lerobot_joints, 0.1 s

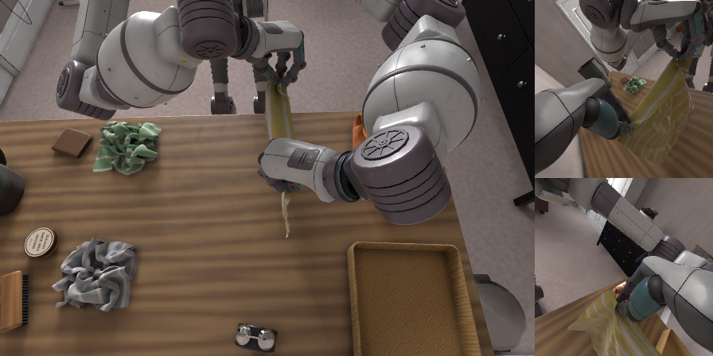R joints 96 11 -53 103 101 -90 -32, 526 192 1137, -6 8 -100, -52 85 10, 0, tips 19 46 152, 30 59 154, 4 57 152. L joints 109 37 -62 67 121 -102 -75, 784 198 1138, -6 -12 -99, 40 91 -13, 0, tips 21 -48 154, 30 -63 154, 11 -63 156. Torso joints 444. Base. Camera 1000 196 1641, -41 -6 -91, -1 100 -6
{"right_j1.pos": 96.5, "right_j2.pos": 10.5, "right_j3.pos": -53.4, "right_j4.pos": 102.9, "right_j5.pos": 101.1, "right_j6.pos": -90.2, "right_j7.pos": -32.3, "right_grip.pos": 0, "right_thumb_x.pos": 19.4, "right_thumb_y.pos": 46.1, "right_thumb_z.pos": 151.8, "right_index_x.pos": 29.9, "right_index_y.pos": 58.9, "right_index_z.pos": 153.6, "right_middle_x.pos": 4.3, "right_middle_y.pos": 57.1, "right_middle_z.pos": 152.2, "left_j1.pos": 109.2, "left_j2.pos": 37.0, "left_j3.pos": -62.2, "left_j4.pos": 67.0, "left_j5.pos": 120.7, "left_j6.pos": -102.2, "left_j7.pos": -74.6, "left_grip.pos": 0, "left_thumb_x.pos": 20.8, "left_thumb_y.pos": -48.0, "left_thumb_z.pos": 154.0, "left_index_x.pos": 30.3, "left_index_y.pos": -62.8, "left_index_z.pos": 154.4, "left_middle_x.pos": 11.1, "left_middle_y.pos": -62.8, "left_middle_z.pos": 155.7, "t1.pos": 443.9, "forward.pos": 0.0, "left.pos": 0.0, "turn_left.pos": 0.0}

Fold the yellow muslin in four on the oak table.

{"right_j1.pos": 95.2, "right_j2.pos": 12.4, "right_j3.pos": -53.0, "right_j4.pos": 104.5, "right_j5.pos": 101.3, "right_j6.pos": -90.3, "right_j7.pos": -32.9, "right_grip.pos": 0, "right_thumb_x.pos": 25.8, "right_thumb_y.pos": 78.0, "right_thumb_z.pos": 137.8, "right_index_x.pos": 28.5, "right_index_y.pos": 36.7, "right_index_z.pos": 142.1, "right_middle_x.pos": 6.7, "right_middle_y.pos": 48.5, "right_middle_z.pos": 147.3, "left_j1.pos": 108.3, "left_j2.pos": 36.4, "left_j3.pos": -62.1, "left_j4.pos": 68.1, "left_j5.pos": 120.1, "left_j6.pos": -100.3, "left_j7.pos": -73.4, "left_grip.pos": 0, "left_thumb_x.pos": 26.0, "left_thumb_y.pos": -89.2, "left_thumb_z.pos": 134.3, "left_index_x.pos": 28.1, "left_index_y.pos": -40.5, "left_index_z.pos": 142.7, "left_middle_x.pos": 6.6, "left_middle_y.pos": -48.3, "left_middle_z.pos": 147.3, "t1.pos": 443.9, "forward.pos": 0.0, "left.pos": 0.0, "turn_left.pos": 0.0}
